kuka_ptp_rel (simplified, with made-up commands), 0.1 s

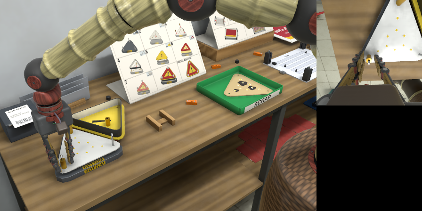R joints -42 44 28 54 0 54 43, 586 496 62, -1 0 -100, -2 -100 0, 30. Torso joints 231. Base. Camera -140 688 709, 67 -50 -55, -60 -80 -1

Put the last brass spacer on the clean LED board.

PTP_REL {A1 -0.06, A2 -1.12, A3 -0.41, A4 0.42, A5 -0.01, A6 1.11, A7 0.06}
